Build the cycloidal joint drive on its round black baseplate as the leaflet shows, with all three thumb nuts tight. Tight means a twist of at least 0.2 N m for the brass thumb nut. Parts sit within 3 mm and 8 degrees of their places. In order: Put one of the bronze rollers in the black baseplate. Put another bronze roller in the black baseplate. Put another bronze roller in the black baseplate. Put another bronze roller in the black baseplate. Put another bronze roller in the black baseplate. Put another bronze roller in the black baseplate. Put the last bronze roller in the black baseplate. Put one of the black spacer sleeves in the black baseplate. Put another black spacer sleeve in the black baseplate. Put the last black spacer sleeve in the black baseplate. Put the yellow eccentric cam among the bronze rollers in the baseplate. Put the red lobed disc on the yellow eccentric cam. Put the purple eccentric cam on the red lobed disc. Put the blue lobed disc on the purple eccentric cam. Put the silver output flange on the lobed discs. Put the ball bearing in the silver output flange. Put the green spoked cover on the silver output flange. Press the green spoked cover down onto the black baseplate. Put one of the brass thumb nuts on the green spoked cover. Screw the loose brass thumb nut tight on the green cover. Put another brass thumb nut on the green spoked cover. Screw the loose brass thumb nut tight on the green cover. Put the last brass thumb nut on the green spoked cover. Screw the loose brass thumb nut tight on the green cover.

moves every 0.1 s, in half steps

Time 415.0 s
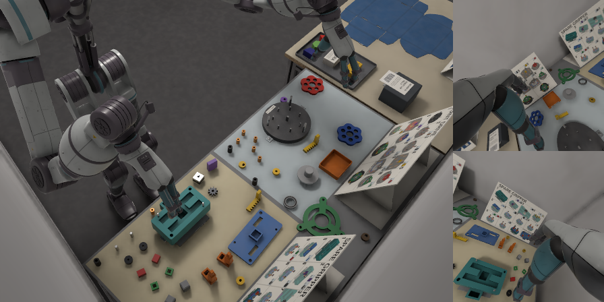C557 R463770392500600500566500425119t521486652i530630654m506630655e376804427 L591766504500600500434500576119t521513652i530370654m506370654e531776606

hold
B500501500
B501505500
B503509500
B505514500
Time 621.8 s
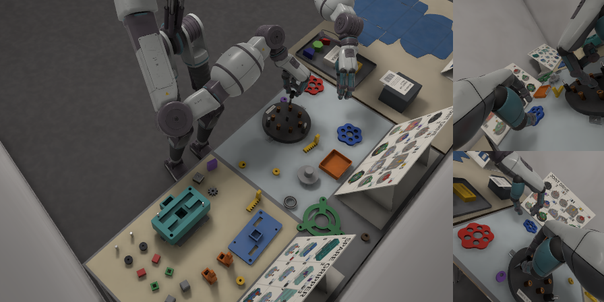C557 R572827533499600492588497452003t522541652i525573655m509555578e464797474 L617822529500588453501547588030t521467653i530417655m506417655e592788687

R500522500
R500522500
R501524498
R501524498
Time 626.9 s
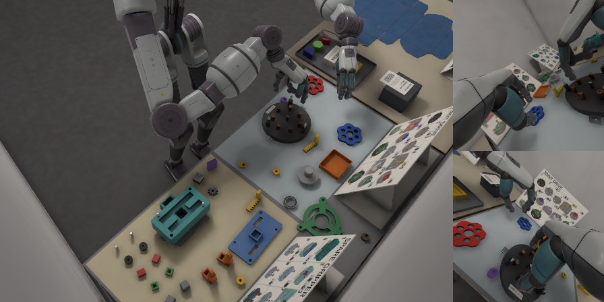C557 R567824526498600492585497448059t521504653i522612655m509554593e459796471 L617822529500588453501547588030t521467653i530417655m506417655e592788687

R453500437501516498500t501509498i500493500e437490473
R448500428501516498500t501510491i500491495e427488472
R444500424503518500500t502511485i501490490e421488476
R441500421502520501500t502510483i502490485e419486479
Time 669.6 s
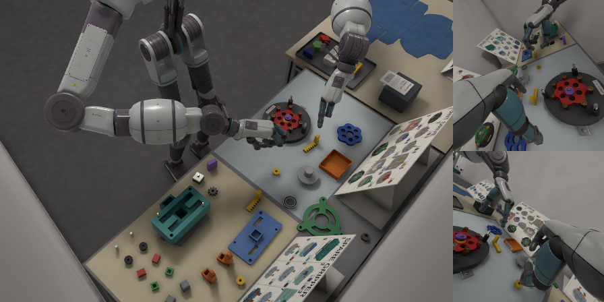C557 R549822467550587494586450490017t524532633i526584635m509555593e386778464 L599824508500600499536501593074t522506653i521378654m509446592e619768644

L571502487501482498500
L570504485500482497500
L570508485500482497500
L567514486500482500500
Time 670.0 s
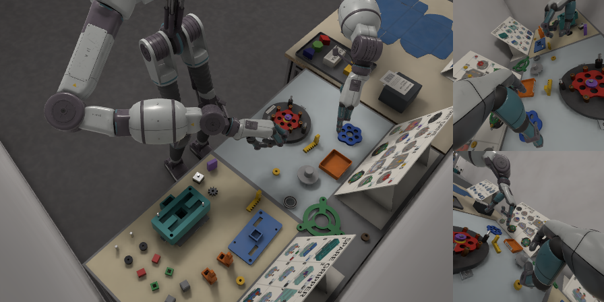C557 R549822467550587494586450490017t524532633i526584635m509555593e386778463 L614824505500600499524501597078t521509653i521376654m509446592e619768642

L563520487500482500500
L557526488501482498500
L552530488500482497500
L542534491500484497500
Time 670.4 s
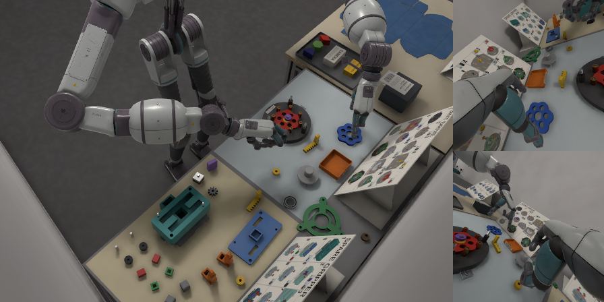C557 R549822467550587494586450490017t524532633i526584635m509555593e386778463 L628830502500600500509500600078t521509653i521376654m509446592e618770639

L531538494500486497500
L519536495498490499500e497506495
L513534497500492500500
L508530499501492498500
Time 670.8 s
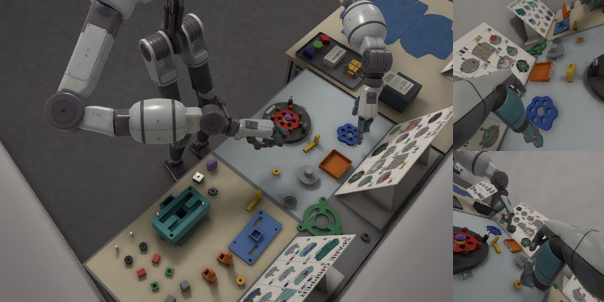C557 R549822466550587494586450490017t524532633i526584635m509555593e386778464 L632836501500600500503500600078t521509653i521376654m509446592e618772638

L503528500501492498500
L500516500498496499500
hold
hold
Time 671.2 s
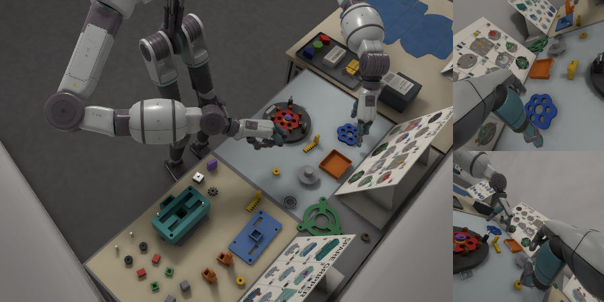C557 R549822467550587494586450490017t524532633i526584635m509555593e386778464 L632840501500600500499500600078t521509653i521376654m509446592e617773638

hold
L492506501
L484510500
L484516500
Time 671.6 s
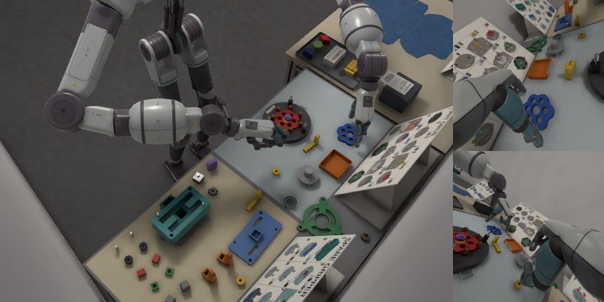C557 R549822467550587494586450490017t524532633i526584635m509555593e386778464 L630841501500600500499500600078t521509653i521376654m509446592e617774638

L492518501
L496522502
L499522502
L500520500
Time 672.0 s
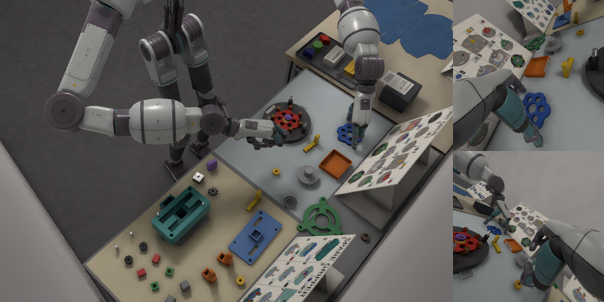C557 R549822467550587494586450490017t524532633i526584635m509555593e386778464 L629846501500600500499500600078t521509653i521376654m509446592e616776638

L500514500
L500510500
L500506500
hold
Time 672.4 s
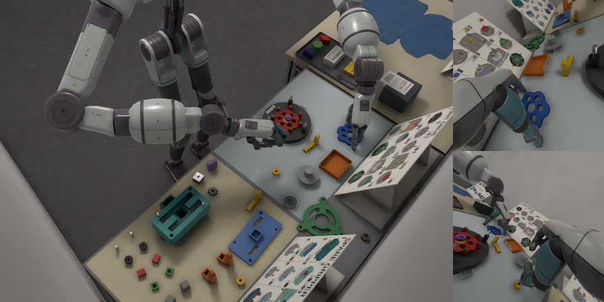C557 R549822467550587494586450490017t524532633i526584635m509555593e386778464 L629847501500600500499500600078t521509653i521376654m509446592e615776638

hold
Lt501499500
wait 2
Lt501498500
L500502500
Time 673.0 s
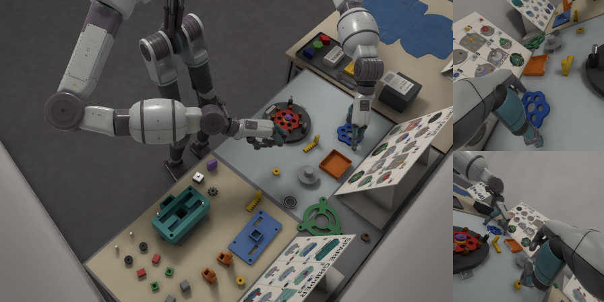C557 R549822467550587494586450490017t524532633i526584635m509555593e386778464 L629847502500600500500500600079t521510653i521375654m509446592e615776638

Lt501498501i501500500
Lt501498501
hold
L498502499
Lt500497500i500504501
Lt500494500i500507501
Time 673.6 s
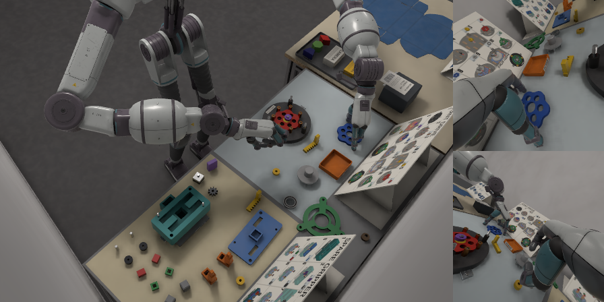C557 R549822467550587494586450490017t524532633i526584635m509555593e386778464 L629847501500600500499500600078t521509653i522376654m509446592e615776638

Lt500491500
L500502500t500494500i500505500
Lt500494500i500505500
Lt500495500i500505500
Lt500497500i500501500
Lt500494501i500505501m500500499
Lt500490501i500509501m500500496
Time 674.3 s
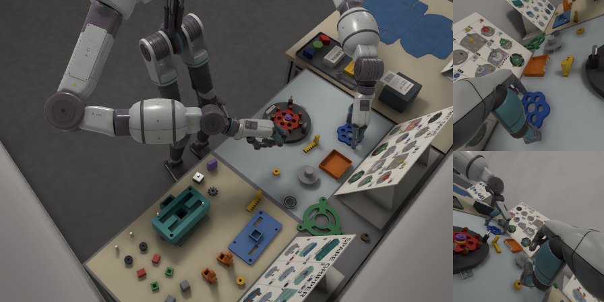C557 R549822467550587494586450490017t524532633i526584635m509555593e386778464 L629847501500600500499500600066t521501653i521383654m509446592e615776638

Lt500489501
L500504500i500509501m500500496
L500494500i501509501m500500496
L500482500t501490501m500500496
